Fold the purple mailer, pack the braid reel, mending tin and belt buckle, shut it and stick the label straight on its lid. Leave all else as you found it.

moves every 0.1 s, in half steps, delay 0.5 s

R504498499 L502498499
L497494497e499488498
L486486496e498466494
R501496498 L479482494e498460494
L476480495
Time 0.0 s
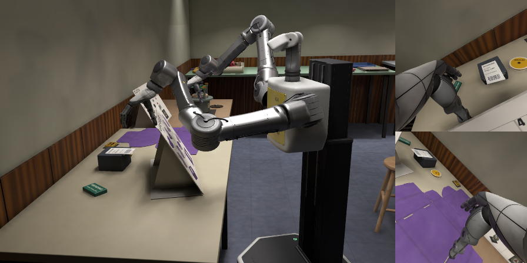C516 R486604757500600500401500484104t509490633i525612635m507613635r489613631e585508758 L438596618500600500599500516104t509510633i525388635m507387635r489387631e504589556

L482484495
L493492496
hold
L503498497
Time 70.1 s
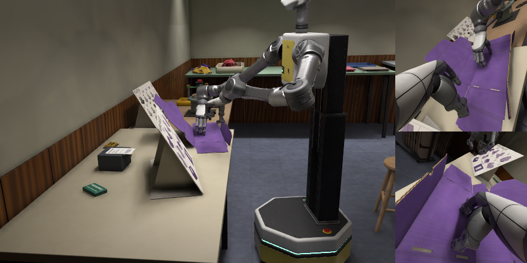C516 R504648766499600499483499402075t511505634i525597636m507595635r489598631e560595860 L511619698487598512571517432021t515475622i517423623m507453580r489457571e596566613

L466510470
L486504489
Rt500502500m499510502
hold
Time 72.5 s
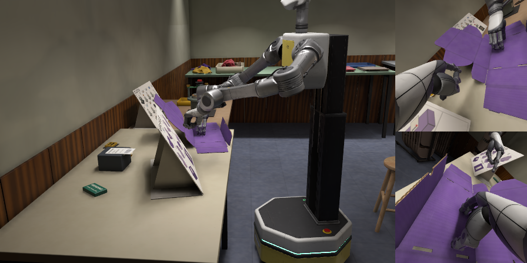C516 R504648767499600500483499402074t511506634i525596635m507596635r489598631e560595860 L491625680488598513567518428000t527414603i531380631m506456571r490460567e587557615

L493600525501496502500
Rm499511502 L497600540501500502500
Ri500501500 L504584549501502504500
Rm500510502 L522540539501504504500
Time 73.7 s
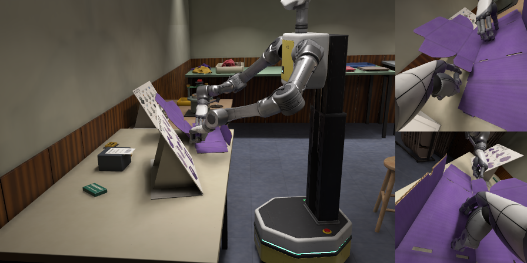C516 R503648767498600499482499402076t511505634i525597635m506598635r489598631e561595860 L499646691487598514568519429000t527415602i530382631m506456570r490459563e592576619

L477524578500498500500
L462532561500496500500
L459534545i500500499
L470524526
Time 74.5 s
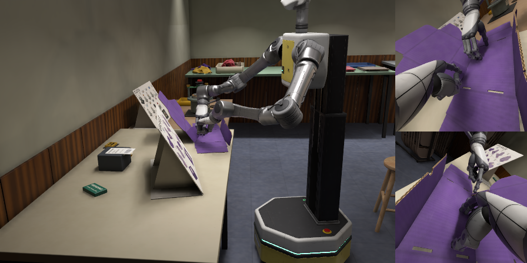C516 R503648767499600499482499402076t511505634i525597635m506598635r489598631e560595860 L501647720487598513570519431000t527415602i532382631m506456570r490459563e587596635

Ri500499500m500507502 L536470437500504500500
L521478423502504499500
L508484414502504501500
L508462429505506503500
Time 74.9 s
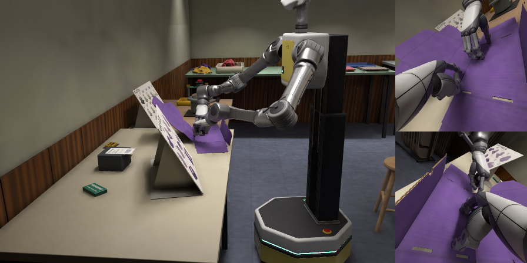C516 R503648767499600499482499402076t511505634i525597635m506598635r489598631e560595860 L502646719486598513570519431000t527415602i532381631m506456570r490459563e589595633

Rm501507502 L523434450507510504500
Rt500501500 L556438469508512506500
L589466476508510506500
L611492480510508505500
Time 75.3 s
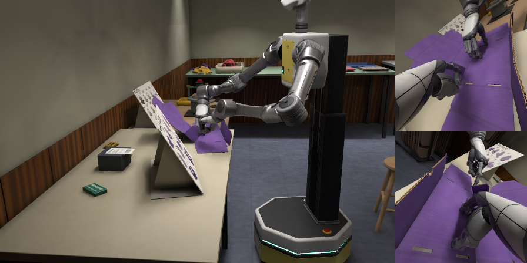C516 R503648766499600500482499402075t511505634i525596635m506597635r489598631e560595860 L507641707486598514568520429000t527415602i531381631m506456570r490459563e596584622

Rt500501499 L615504481509506503500
L616510483507506504500
L614512483506506505500
L604510486505506503500
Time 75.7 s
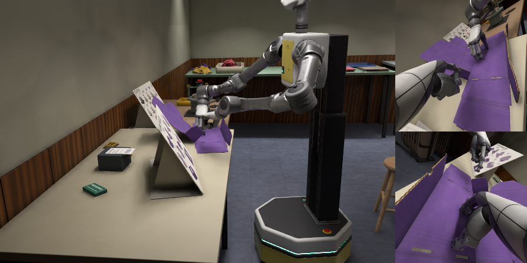C516 R503648766499600499482499402075t511505634i525596635m506597635r489598631e560595860 L515631697483597520562526426000t527415602i531381631m506456570r490459563e606570611

Rm500507501 L584508488505506503500
L552506493504504501500
Rt500501501
hold
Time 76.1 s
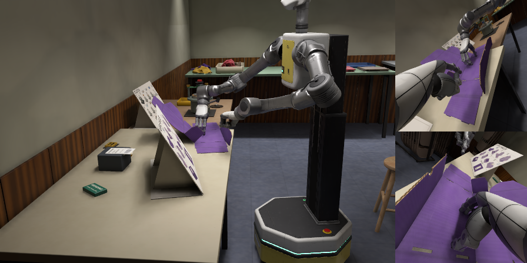C516 R503648766498600499482498402076t511505633i525596635m507597635r489598631e561596860 L541631692479594526557533425000t527415602i531381631m506456570r490459563e626564606

Rt500502501m501506501
Ri500501500 L501502502
L500518506492498494500
L498538513481496487500
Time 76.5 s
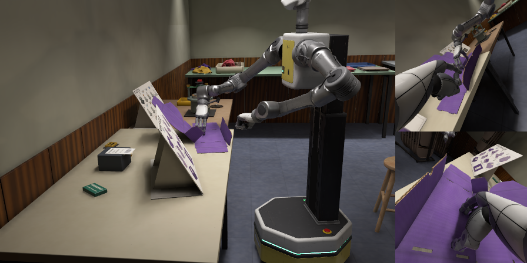C516 R503648766498600499482499402076t511505633i525596635m506597635r489598631e560595860 L552632690478593529555536425000t527415602i531381631m506456570r490459563e636559604

Rm500506502 L488554516481494485500
L477556515485496490500
L457538504492498494500
Rm501505502 L440514495
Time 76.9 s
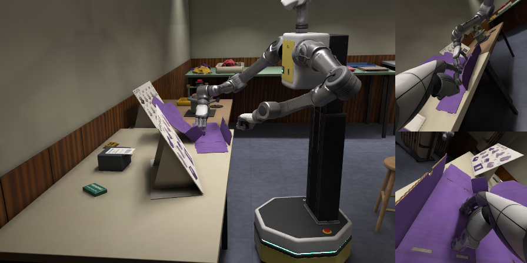C516 R503648766499600499482499402075t511505634i525596635m507597635r489598631e560595860 L552633690479593529555536425000t527415602i531381631m506456570r490459563e635560605

L426494495498504501500
L421490507498506501500
L421490523500506500500
L428496538500506500500
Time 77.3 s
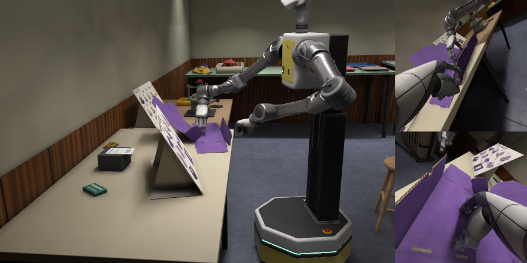C516 R503648766499600499482499402076t511505634i525597635m506597635r489598631e560595860 L550644693487598517560522423000t527415602i531381631m506456570r490459563e629572608

L443502554500506500500i499499500
L457510565500508500500
Rt500503500m500506502 L476516574500508500500
L491520576500508500500
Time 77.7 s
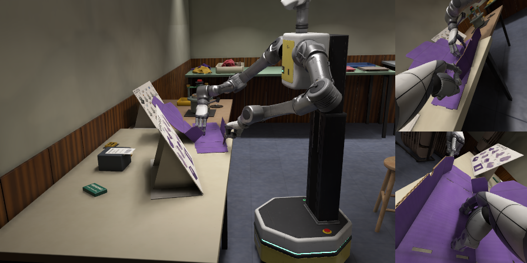C516 R503648766499600499482499402076t511505634i525597635m507597635r489598631e560595860 L533644693488598517557521421000t527415602i531382631m506456570r490459563e613571610

L505522565498512501500i501498500
L509520552501520502500
L506516536501530502500
L504514526500536500500i501498499
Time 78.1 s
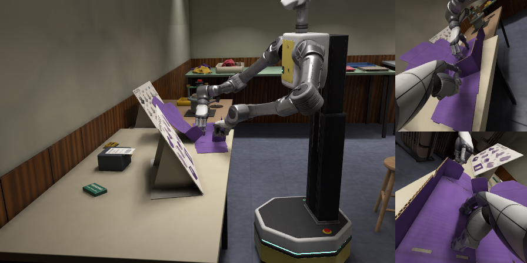C516 R503648766499600499482499402076t511505634i525597635m507597635r489598631e560595860 L524645704489598518553521418000t527415602i530382631m506456570r490459563e601578616

L496510516499538498500i501498499
Rm500505502 L493506512499536498500i501498499
L492504509500536500500
L494504508500534500500
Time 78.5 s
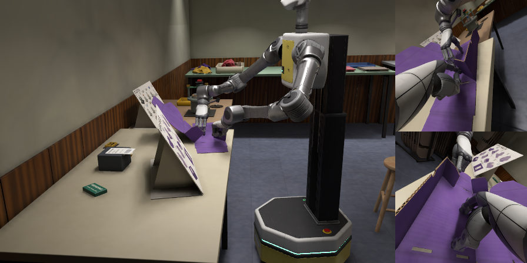C516 R503648766498600499482499402076t511505634i525597635m506597635r489598631e560595860 L524649716491598519544521413000t527415602i531380631m506456570r490459563e593581621

Rt500503501 L496502507499524498500i501500500
L499498502i501501500e483494511
Rm500505501 L503498497499490498500i501501500
L504498493500476500500i501502500
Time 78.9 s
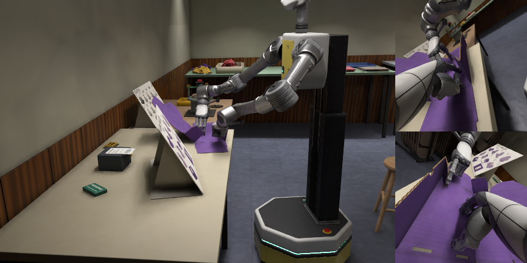C516 R503648766499600499482499402076t511505634i525597635m506597635r489598631e561595860 L524652720496598521517521404000t527415602i531378630m506456570r490459563e578570624

L508496491500466500500i500503500
L510494491500462500500i500503501
Rt501503500 L510494491500460500500i500503501
Rm501504502 L506494484501460502500i500503501
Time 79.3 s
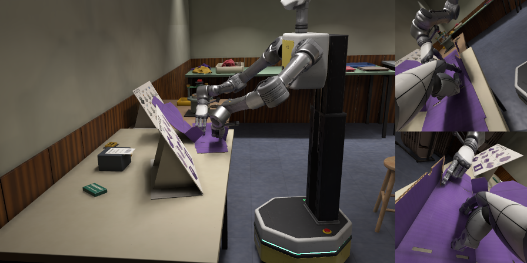C516 R503648766499600499482499402076t511505634i525597635m506597636r489598631e560595860 L523652720498598521507521402000t527415602i532379630m506456570r490459563e574568626

L499494467501462502500i500501500
Ri500499500 L490494447501464502500i500501500
L494490429501474502500i500498500
Rt501503500 L503482420501484502500
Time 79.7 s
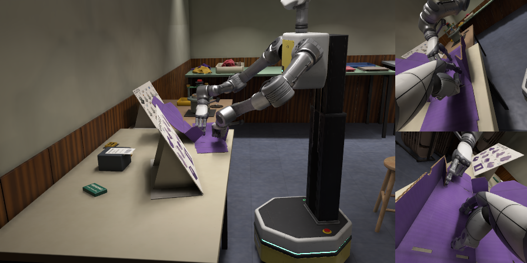C516 R503648766499600500482499402076t511505634i525597635m506597635r489598631e560595860 L525651718494598519533520408000t527415602i532382631m506456570r490459563e584573622

L506454436501496502500i500498500
L502422464500504500500
Rm500504501 L495402491500508500500
L489400505499510498500
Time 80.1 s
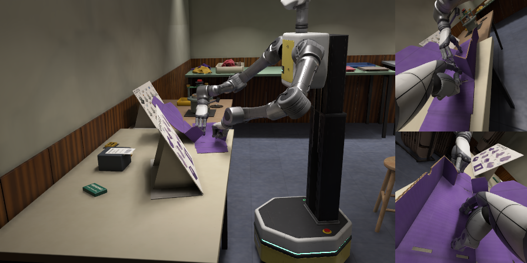C516 R503648766499600499482499402075t511505634i525597635m507597635r489598631e560595860 L524649708489598517554521418000t527415602i531384631m506456570r490459563e599580618

Rt501504500 L474420526493518496500
Rm500503502 L460446547486526494500
L448466565481532491500
L444472573481532491500
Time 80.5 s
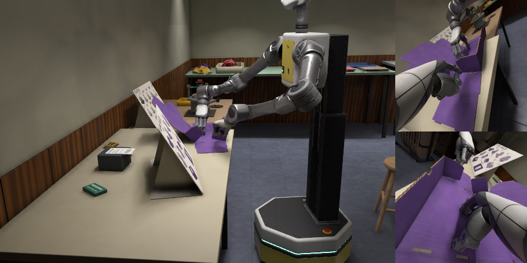C516 R503648766498600499482499402076t511505634i525596635m507597635r489598631e561595860 L524636699488598518553521418000t527415602i531382631m506456570r490459563e601564611

Rt501505501i500501500 L448476572481530491500
L454480564483526492500
L470486540488518495500
L488492516
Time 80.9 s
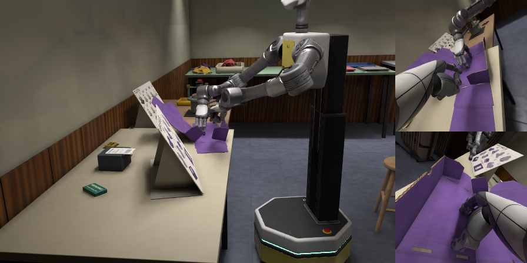C516 R503648766499600499482499402076t511505633i525596635m506597635r489598631e561595860 L517624707494599511540513409000t527415602i531382631m506456570r490459563e584553615

hold
hold
hold
hold
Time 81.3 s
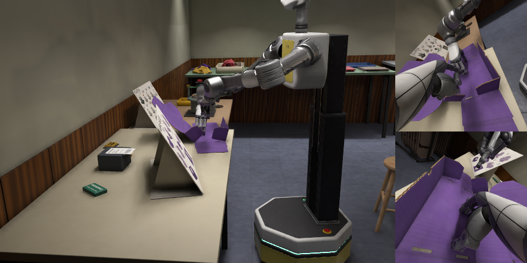C516 R503648766499600499482499402076t511505634i525597635m506597635r489598631e560595860 L509620718500600501524501403000t527415602i531382631m506456570r490459563e566550627

Lt500501501
Lt497511513i498501501m500501505r500501503
Rm501502502 Lt492534528i496503503m500495536r500504520
Lt485574532i494506503m500468558r498480557
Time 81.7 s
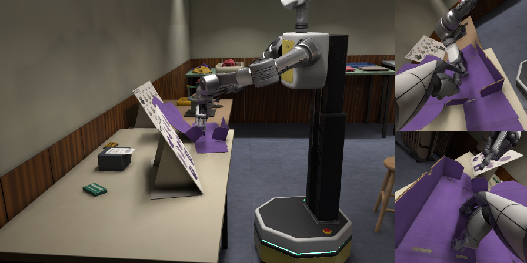C516 R503648766499600499482499402076t511505634i525597635m506597635r489598631e561595860 L508620719500600500522500403000t527415602i531382631m506456570r490459563e565550628

Lt486574521m501433557r497443565
Lt490556506m500437532r498427545
Rt501505501 Lt495532497m501461508r501445513
Rm500502501 Lt498517497m501486500r502476499
Lr501491499
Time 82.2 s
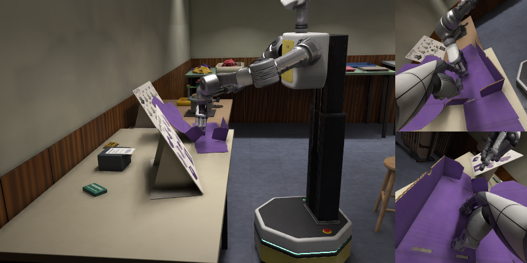C516 R503648766499600499482499402076t511505634i525597635m507597635r489598631e561595860 L508620719500600500522500403031t516462635i527386634m505443617r489457603e565550628

L499500502t500501500i500502501m500501500r500500499
Rt501505500 L488500501502500493500t501495500i500508501m500506500r500505500
L476498503504500484500t501492501i500511501m500509500r500509500
L468494503506500477500t502491500i500512500m500510500r500510500
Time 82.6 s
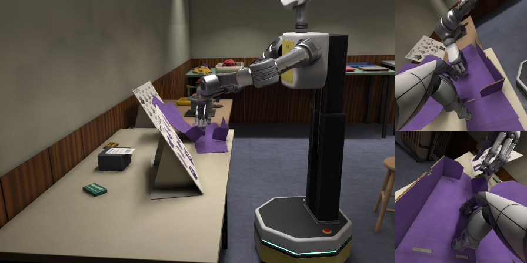C516 R503648766499600499482499402076t511505634i525597635m507597635r489598631e561595860 L508620719500600500522500403101t509506634i525387634m506390636r488391632e565550628

Ri500499500m500501502 L464494504505500476500t502490500i500510500m500511500r500511500
L464492504505498476500t502490500i500510500m500511500r500511500
L464494504505500476500t502490500i500511500m500511500r500511500
L464494504505500476500t502490500i500511500m500511500r500511500
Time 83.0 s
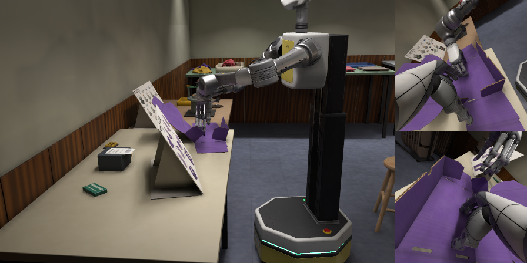C516 R503648766499600500482499402076t511505634i525597635m506597635r489598631e560595860 L506620719505600501523500403093t510504634i525395636m507394635r489394631e563550630

L464496504505500474500t502490500i500511500m500511500r500511500
L463494502505500474500t502490500i500505500m500505500r500505500
L463496502505500476500t500497500i500504500m500505500r500504500
L464496504505500476500t500497500
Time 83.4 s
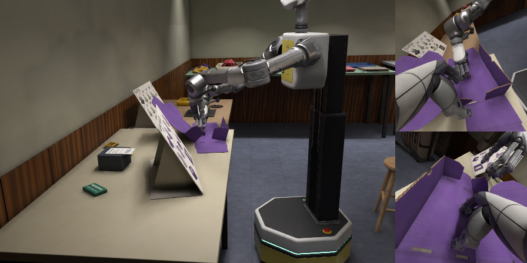C516 R503648766499600499482499402075t511505634i525596635m506597635r489598631e560595860 L499618720525597506522500403064t512490634i525410636m507409635r489409631e556552637

L466500504505500474500i500503500m500502500
L478514504504500478500t500501500i500501500
Rm500500502 L497534503502500487500t500499500
L513548502500500494500t500499500
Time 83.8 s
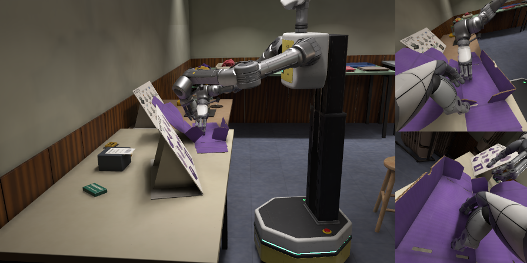C516 R503648766499600499482499402075t511505634i525596635m506597635r489598631e560595860 L493617720540591510523500403047t513481634i525418636m507417635r489417631e549554648

L521554500
L525556501e510526497
Rt501506500 L525556501t500499500e510526497
L525552501e510526497
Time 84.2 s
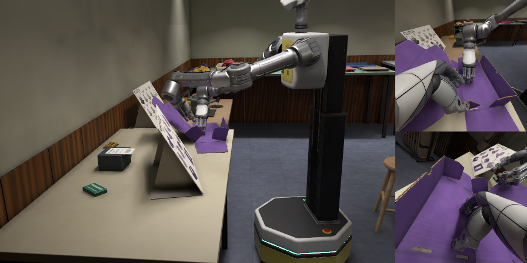C516 R503648766499600499482499402075t511505634i525596635m506597635r489598631e560595860 L489620721553584513523500403045t513481634i525420636m507419635r489418631e544558660

L523550501
L517536501
hold
Rt501506501
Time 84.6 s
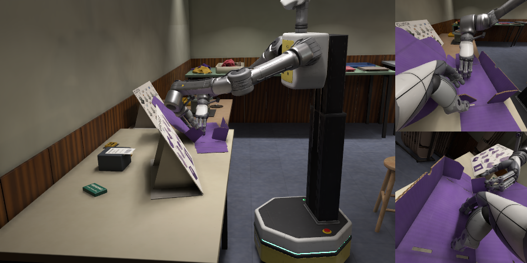C516 R503648766498600499482499402075t511505634i525596635m506597635r489598631e561595860 L494632722554583512523500403044t514480634i525420636m507419635r489418631e546564659

hold
Lt500499500i500501500m500501500r500501500
L501500504500498500500t501496500i500505500m500505500r500504500
Rm501499501 L502502508502494499500t501495500i500506500r500505500
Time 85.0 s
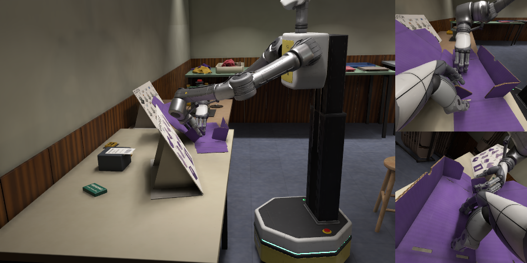C516 R503648766498600499482499402075t511505633i525596635m506597635r489598631e561595860 L497638722554583512523500403044t514479634i525420636m507419635r489418631e547568658

L501504512502494499500t501495500i500506500m500505500r500505500
L501504512500494500500t501496500i500506500m500505500r500505500
L502502514500494500500t501496500i500506500m500505500r500505500
L504502513500492500500t501496500i500506500m500505500r500505500
L503502510t501496500i500506500m500505500r500505500
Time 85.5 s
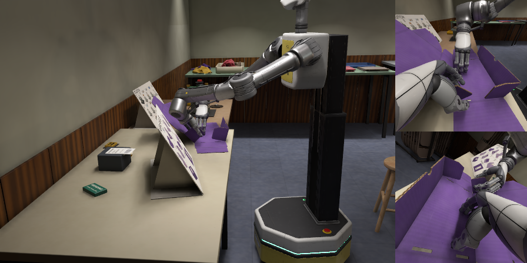C516 R503648766499600499482499402075t511505634i525596635m507597635r489598631e561595860 L497638723554583514525500403035t514475634i525425636m507423635r489422631e548568658

Lt501496500i500506500m500505500r500505500
Lt501496500i500506500m500506500r500505500
Lt501496500i500506500m500506500r500505500
Rm500499501 Lt501495500i500506500m500506500r500506500
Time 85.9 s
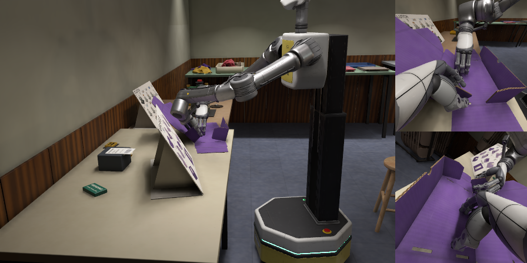C516 R503648766499600499482499402075t511505634i525596635m507597635r489598631e560595860 L497639725553583516529500404026t515472634i525431636m507429636r489428631e548569657

Lt501495500i500507500m500506500r500506500
Lt501495500m500506500r500506500
Lt501495500m500506500r500506500
Rt501507500 Lt501495500r500505500
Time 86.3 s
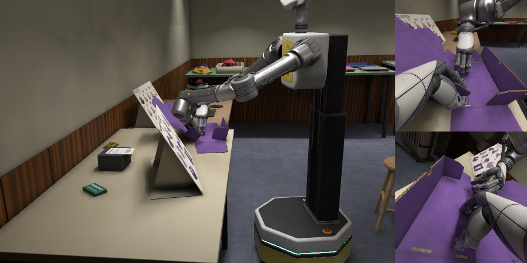C516 R503648766499600499482499402075t511505634i525596635m507597635r489598631e560595860 L497639726553583517529500404015t516467634i525438636m507435636r489434632e549569657

Ri500501500 Lt500497499i499504499m500501499r500505500
Rm500498502 Lt501485494i497511495m500503497r500506500
Lt503474488i495518492m499507495
Lt504467485i495519491m499508496r500506497
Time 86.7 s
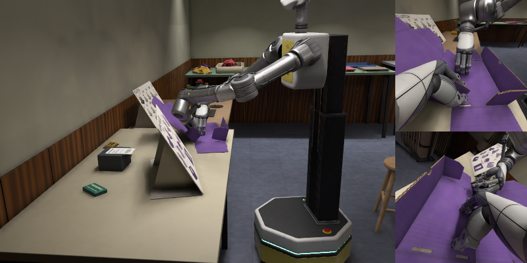C516 R503648766499600499482499402075t511505634i525596635m507597635r489598631e560595860 L497639726553583517529500404002t516462635i525444636m507444636r489442632e549569657

L502500501497500505500t503468485r500507496
L511504503494500516500t504468485m500506497
L520508503492500529500t503468485
L523514501489500534500t503469486i494519491e526480446
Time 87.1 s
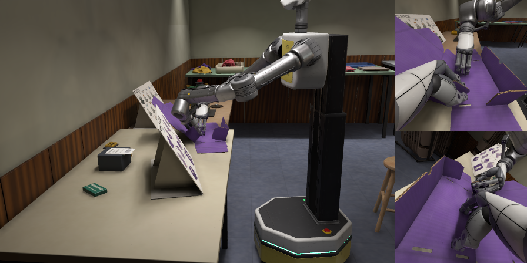C516 R503648766499600499482499402076t511505634i525597635m506597635r489598631e560595860 L497639726553583517529500404000t517460634i526446635m506445634r489446632e549569657

L523516501488500537500t503469486
Rt501507501 L523518501488500537500t503469486
L521520500490498536500t503469486r501506497
L519522501490498536500t503469486
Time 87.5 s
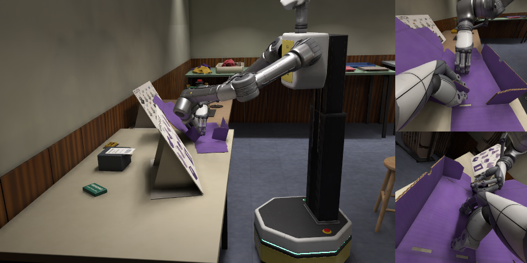C516 R503648766499600499482499402076t511505634i525597635m506597635r489598631e561595860 L499640726544589513529500404000t517460634i526446636m506446634r488447632e551568651

Rm500497501 L516524499491500534500t503469486
L513526500493500525500t503469486
L508528500496500514500t503469485r500505498e511514495
L504532499t503469486
